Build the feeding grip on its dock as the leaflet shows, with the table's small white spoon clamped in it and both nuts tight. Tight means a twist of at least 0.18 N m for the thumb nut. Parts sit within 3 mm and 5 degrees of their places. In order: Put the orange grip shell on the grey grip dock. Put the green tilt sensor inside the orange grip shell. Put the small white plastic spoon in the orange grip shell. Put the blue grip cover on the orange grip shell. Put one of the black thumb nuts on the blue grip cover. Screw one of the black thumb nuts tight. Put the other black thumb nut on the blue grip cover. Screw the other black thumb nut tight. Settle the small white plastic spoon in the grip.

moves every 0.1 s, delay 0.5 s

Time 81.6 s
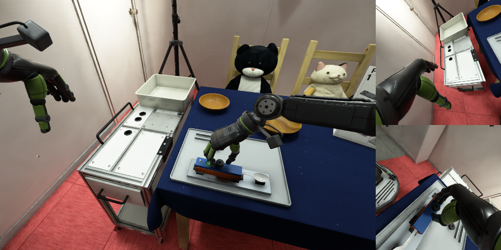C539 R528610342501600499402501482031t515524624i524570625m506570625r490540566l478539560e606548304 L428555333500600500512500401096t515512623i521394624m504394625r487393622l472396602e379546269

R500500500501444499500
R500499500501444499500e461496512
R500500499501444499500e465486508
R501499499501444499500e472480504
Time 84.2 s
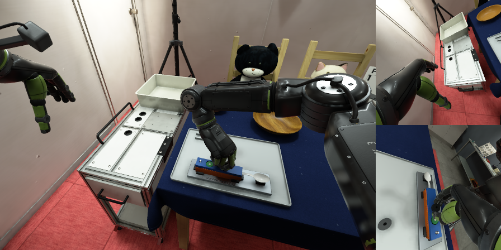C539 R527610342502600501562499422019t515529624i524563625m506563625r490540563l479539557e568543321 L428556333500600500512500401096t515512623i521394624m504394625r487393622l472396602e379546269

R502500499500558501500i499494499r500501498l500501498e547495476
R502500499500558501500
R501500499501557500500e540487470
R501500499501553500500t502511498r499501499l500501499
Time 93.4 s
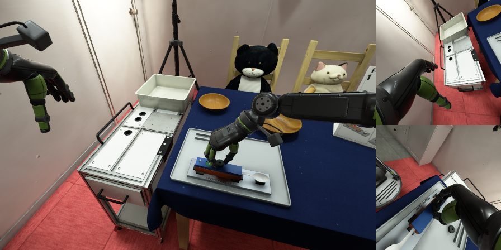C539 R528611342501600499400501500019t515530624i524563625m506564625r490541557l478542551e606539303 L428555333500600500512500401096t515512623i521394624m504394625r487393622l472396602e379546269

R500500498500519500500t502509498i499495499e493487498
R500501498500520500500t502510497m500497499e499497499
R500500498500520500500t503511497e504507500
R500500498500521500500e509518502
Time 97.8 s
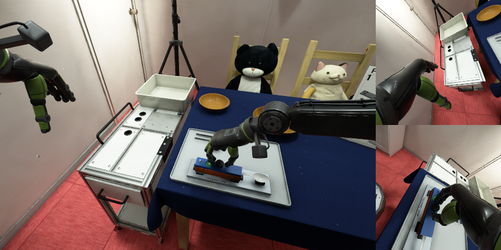C539 R528611342501600500405501533030t516524624i524570626m506570625r490541566l478540559e612540297 L428556333500600500512500401096t515512623i521394624m504394625r487393622l472396602e379547269

R499499500500444500500e456504528
R499499499500444499500e453495526
R500499499501444499500
R500499500501445499500e454494519
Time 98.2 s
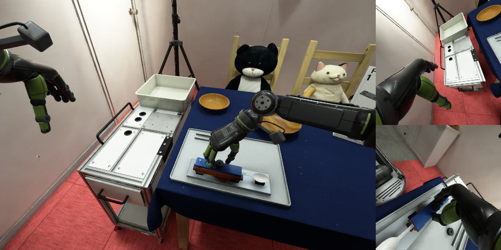C539 R528611342501600500404501471030t515524624i524570626m506570625r490541566l478540559e608553303 L428556333500600500512500401096t515512623i521394624m504394625r487393622l472396602e378547269

R500499500501445499500e458486514
R500498500501444499500e461478510
R501499500501444499500e467476506
R501499500501445499500e474474502
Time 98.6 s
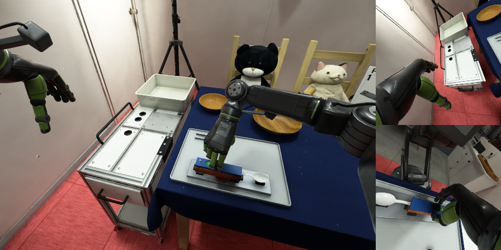C539 R527611342501600499457500410031t515524624i524570626m506570625r490541566l478540559e591555314 L428556333500600500512500401096t515512623i521394624m504394625r487393622l472396602e379546269

R501498500501461499500
R501499500501483499500
hold
hold
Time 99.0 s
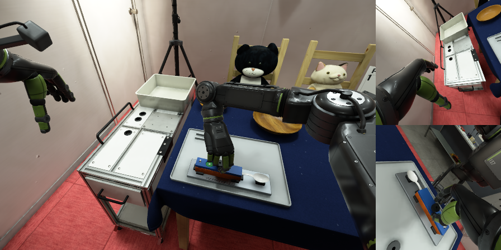C539 R527610342500600500537500407031t515524624i524570626m506570625r490541566l478540559e574550320 L428556333500600500512500401096t515512623i521394624m504394625r487393622l472396602e379546269

R501499499t500502500i500497500m500498500
Rt500505500i500494500m500495500
hold
Rt500504500i500494500m500495500
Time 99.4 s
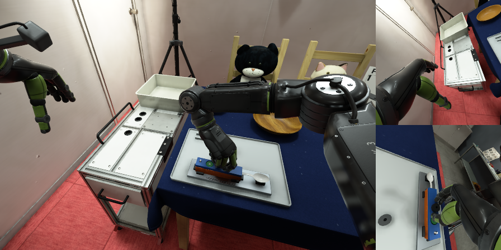C539 R527610342502600501574499433031t515524624i524570626m506570625r490541566l478540559e567543321 L428556333500600500512500401096t515512623i521394624m504394625r487393622l472396602e379546269

Rt500504500m500495500
Rt501502499i500498499m500499499
Rt501507498i499497498m500498498r500500498l501500499
Rt501511497i499495498m500497498r500500497l501500497
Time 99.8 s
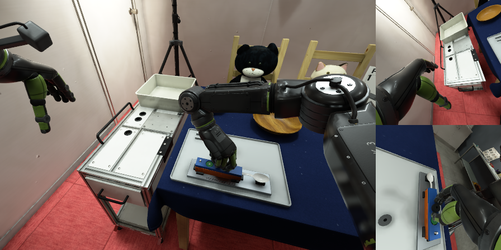C539 R527610342502600501574499433025t515526624i524566626m506567625r490541566l478540559e567543321 L428556333500600500512500401096t515512623i521394624m504394625r487393622l472396602e379546269

R501499499500501500500
R500499499500517500500m499496499r500500497e500500500
R500500499500539500500i499494499m499495499r500500497l500500498
R501500500500552501500l500500498e518508498
R501500500500556501500r500500497l500500498
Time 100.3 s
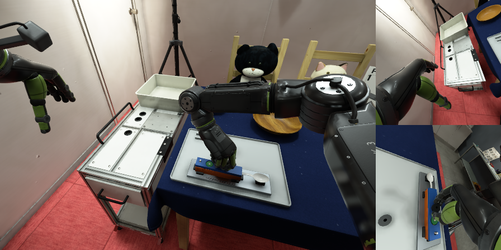C539 R527611342502600501574499433020t515528624i524563625m507564625r490541565l479540559e567543321 L428556333500600500512500401096t515512623i521394624m504394625r487393622l472396602e379547269

R501500499500557500500r500500497l500501498e533504492
R501500499500557500500
R501499500501557500500i499494498r500501497l500501498e544498483
R501500500501558500500
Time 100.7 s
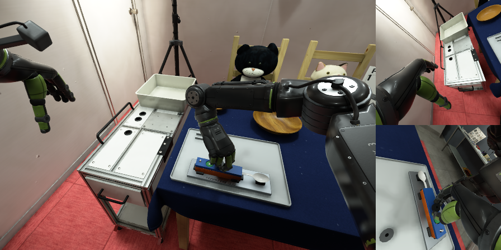C539 R527611342502600501544499410019t515530624i524563625m506564625r490541562l479540556e568544321 L428556333500600500512500401096t515512623i521394624m504394625r487393622l472396602e379546269

R501500499500558500500e546493474
R501499499500557501500r499501499l500501499
R501499499501554501500e535487472
R501500499501551500500
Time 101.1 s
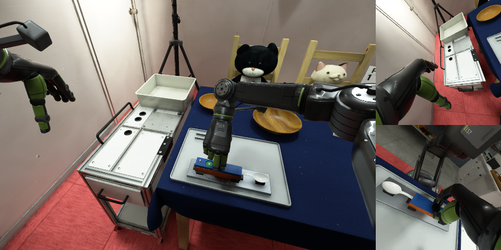C539 R527611342502600500452501412019t515529624i524563626m506564625r490541558l479541553e587546315 L428555333500600500512500401096t515512623i521394624m504394625r487393622l472396602e379546269

R500500499500544500500e515476480
R500499498500532501500
R500499498500523501500
R499500499500519500500e492473496
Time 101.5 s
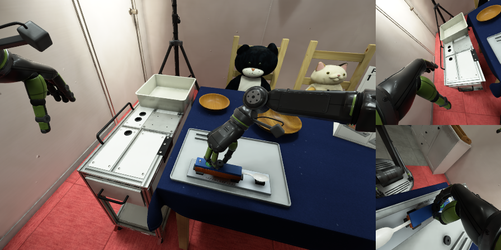C539 R527611342501600499405501469019t514529624i524563625m506564625r490542557l478541552e601544307 L428556333500600500512500401096t515512623i521394624m504394625r487393622l472396602e379546269

R499500499500519499500
R500500499500519499500e486474499
R500500498500519499500e495489498
R500500498500519500500e500499499
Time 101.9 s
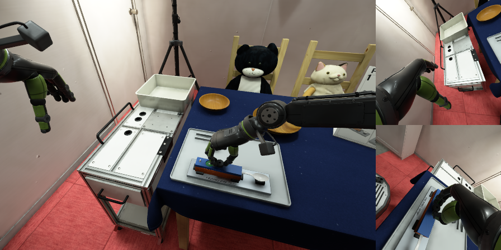C539 R528611342500600499403500526019t514529624i524563625m506564625r490542556l478542551e608535299 L428556333500600500512500401096t515512623i521394624m504394625r487393622l472396602e379546269

R500500498500520500500e506509500
R501500499500521500500e509520502
R501500500500521500500e510524503
R501500500500521500500e506524505
